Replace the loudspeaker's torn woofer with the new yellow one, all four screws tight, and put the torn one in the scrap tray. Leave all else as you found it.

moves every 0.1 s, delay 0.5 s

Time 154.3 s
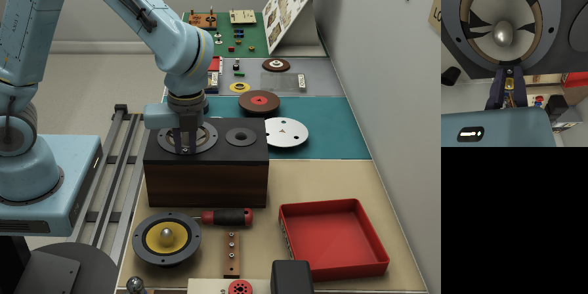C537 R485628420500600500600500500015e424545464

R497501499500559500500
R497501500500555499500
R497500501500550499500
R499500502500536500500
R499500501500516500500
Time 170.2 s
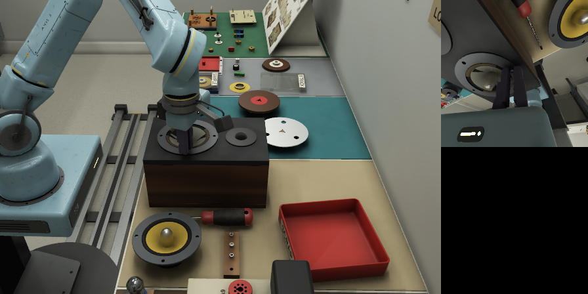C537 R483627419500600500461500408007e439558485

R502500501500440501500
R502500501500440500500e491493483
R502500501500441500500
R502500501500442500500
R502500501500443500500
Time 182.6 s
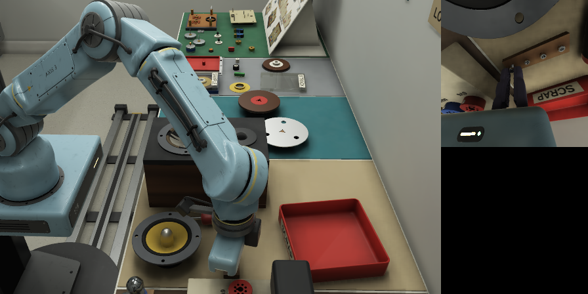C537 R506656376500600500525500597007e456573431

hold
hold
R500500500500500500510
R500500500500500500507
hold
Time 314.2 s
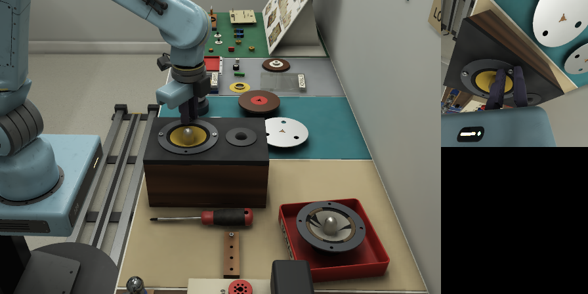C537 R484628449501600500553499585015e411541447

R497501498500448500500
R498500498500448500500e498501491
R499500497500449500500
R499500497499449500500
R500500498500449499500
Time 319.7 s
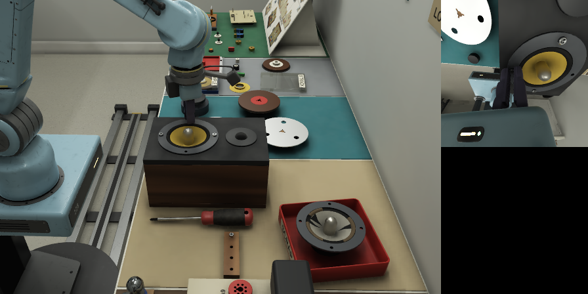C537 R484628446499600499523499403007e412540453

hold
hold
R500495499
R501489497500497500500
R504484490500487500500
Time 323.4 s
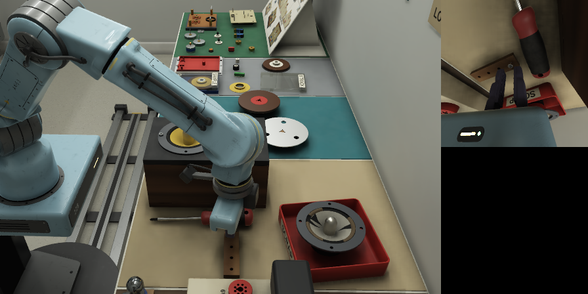C537 R506654395500600501526499597015e436564413

R499510498
R500507498
R499503498
hold
R500501500500500500491
R500500500
R500500500
hold
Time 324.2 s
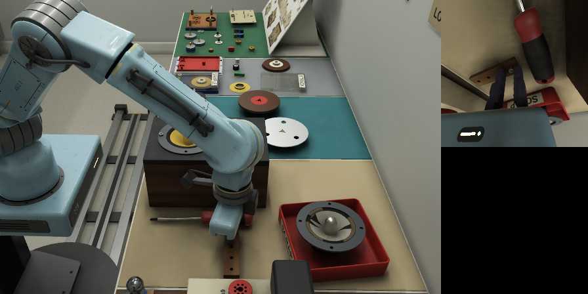C537 R506657394500600500526500596015e438566412

hold
R500500500500500500497
hold
hold
R500495500
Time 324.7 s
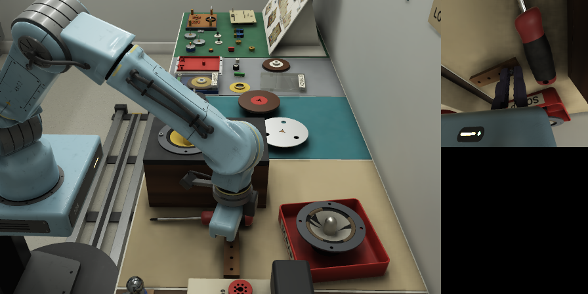C537 R506658394500600500526500596008e438566412

R500489500
R500481500
R500474500
R500463500
R500453500
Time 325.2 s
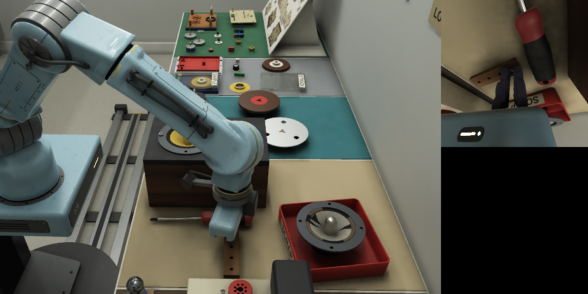C537 R506658394500600500526500596008e438566412

R500447500500499500500
R499446501500495500500
R494455507500481500500
R488465513500465500500
R484479517500454500500e478487503
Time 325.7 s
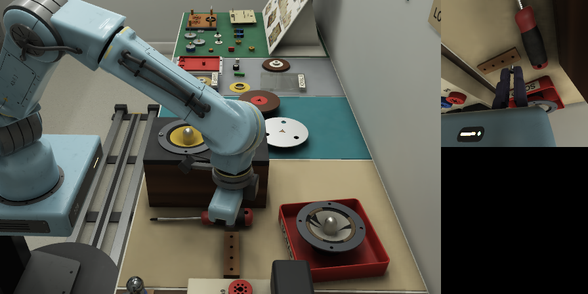C537 R506645394500600500526500596008e434561415

R483493518500450500500e479489500
R483500518500448500500e480490501
R483500519499448500500e482491503
R483500518499448500500
R483500518500447500500
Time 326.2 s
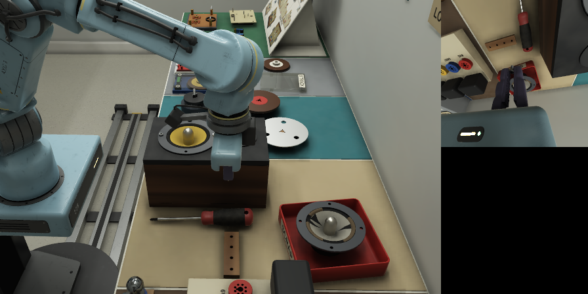C537 R503620397500600500499500600008e426554421

R484499517500448500500
R484500518500447500500
R485500518500448500500
R486501517500450500500e486496500
R488504514500457500500e488497497
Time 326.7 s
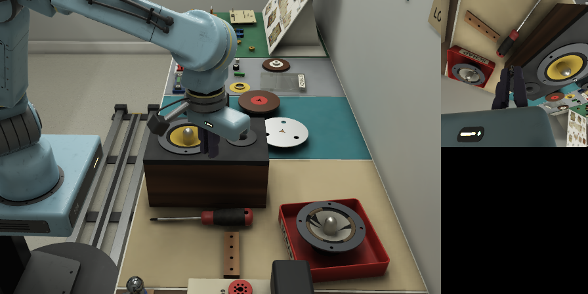C537 R494618407500600499417501556008e416548422

R491509510500468500500
R495513506500482500500
R498513502
R500508500
hold
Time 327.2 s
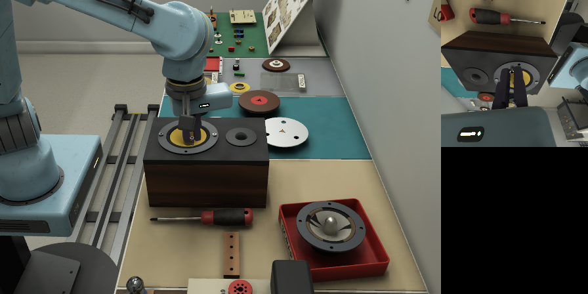C537 R485619417501600500407501463008e407545424

R500500500500500500500
hold
hold
hold
hold
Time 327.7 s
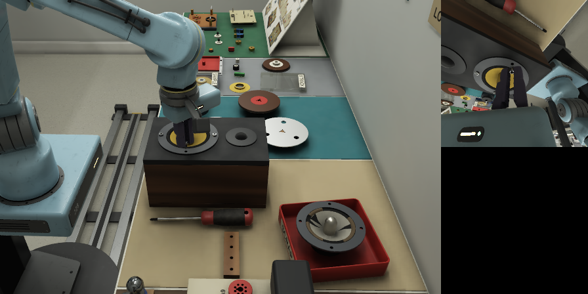C537 R483624420501600500423500437008e406545422

R500501500
R499503501500500501500
R499504501
R500504500
R500503500
R500502500
R500502500
R500502500
R500502500
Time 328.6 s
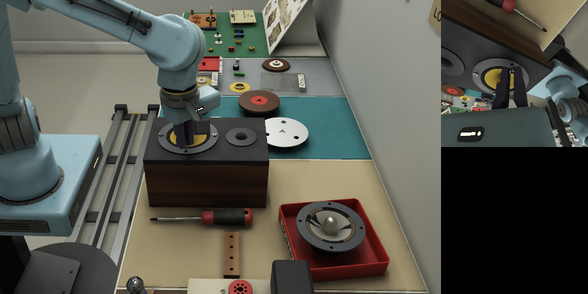C537 R482625420500600500423500437008e406545422

R500502500
R500503500
R500503500
R500503500
R500502500
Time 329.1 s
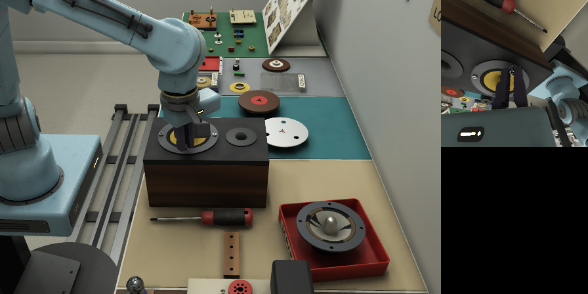C537 R482626420500600500423500437008e407546421

R500502500
R500500500
hold
hold
hold
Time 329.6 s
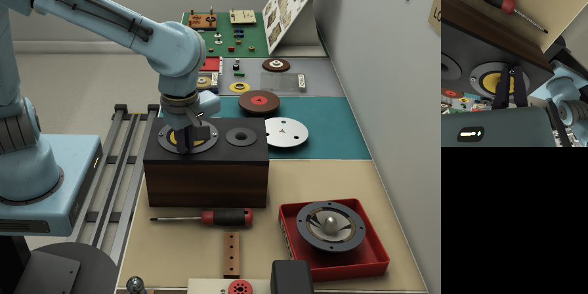C537 R482628420500600500423500437008e407546421

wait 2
R500501501500523500500
R499501501500546500500
R500501502501554500500
R500501502501555500500
R500501502500553500500
R500501502500552500500
R501501502500553500500
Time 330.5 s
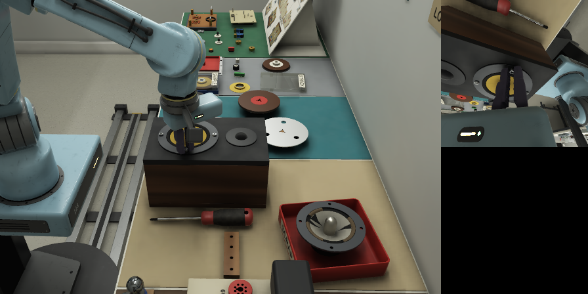C537 R482628420500600500410500456008e407545422

R501501502500553500500
R501501501500552500500e503500505
R502501501501552501500
R502501501501551500500
R502501501500552500500
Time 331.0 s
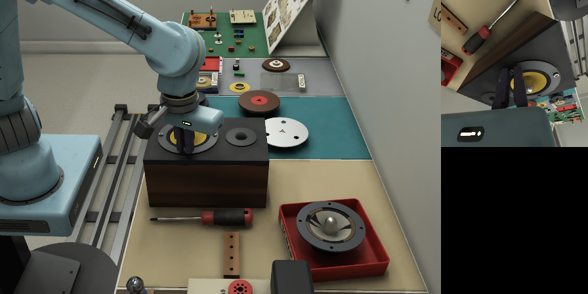C537 R482628421500600500414500552008e409543430

R502501500500552500500
R502501500501553500500
R502501499501552500500
R502501499501552500500
R501501499501552500500
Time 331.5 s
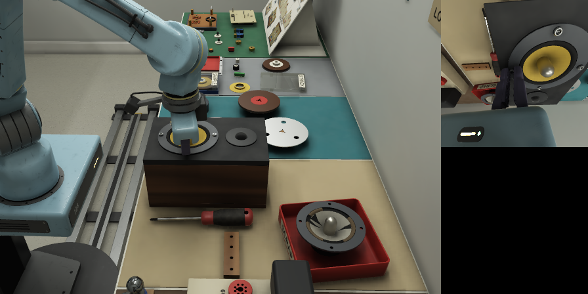C537 R483628421501600500494500600008e410543434

R501501499501552500500
R501501498501552500500
R501501498501552500500e503500502
R500501498500552500500
R500501498500553500500
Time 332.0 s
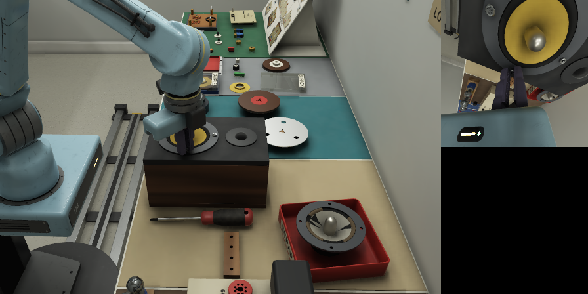C537 R484628421501600500580500560008e412542438

R500501499501552500500
R499501499501551500500
R499501499500552500500
R499501499500552500500
R499501499500552499500
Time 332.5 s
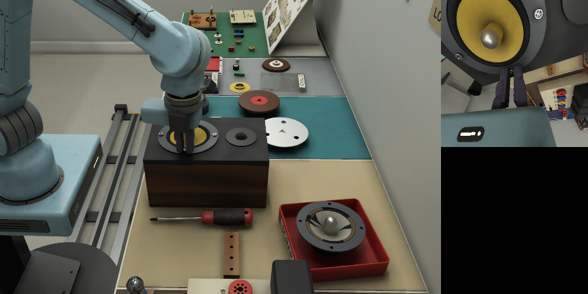C537 R484628420500600499595500468008e413542441

R498501500500552499500e499500502
R499501500500539499500
R500501500500517500507
R500501500500504500500
hold
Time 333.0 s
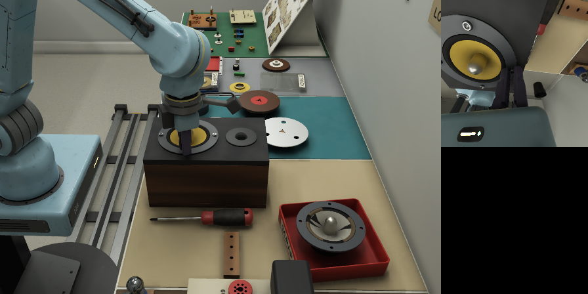C537 R483628419499600500527500404008e415542444

hold
R500500500
hold
hold
R500499499500493500500
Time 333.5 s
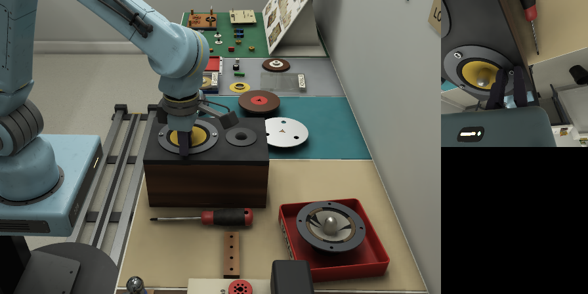C537 R483628419499600500482499402015e415542445

R501498498500484500500
R502498498500469500500
R503499500500456500500
R502500501500450500500
R502500502500448500500
R502500502500447501500
R502500502500446501500
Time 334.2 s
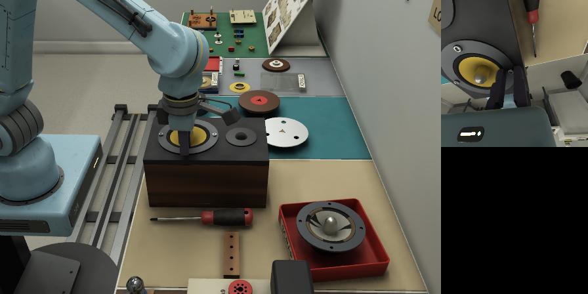C537 R483628419500600499499499400015e414542445

R502501502500447500500
R501500503500446500500
R500500503499445500500
R500500503499447500500e496500492
R499500503500448500500
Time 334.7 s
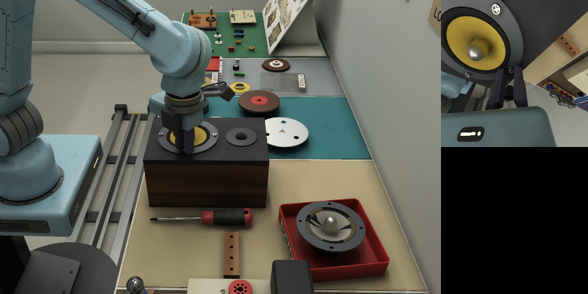C537 R484627419500600500581500441015e414542442

R498500502500448500500
R498500503500448500500
R498500502499448500500
R498500501499448500500
R497500501500448500500
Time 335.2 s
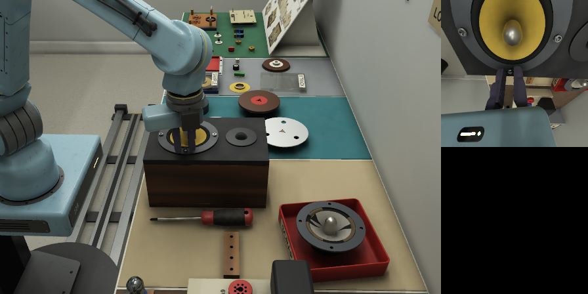C537 R485628421500600500593500536015e413542439

R497500500500448500500
R497500499500449500500
R497500499499449500500e496501490
R498500499499448500500
R498500498500448500500
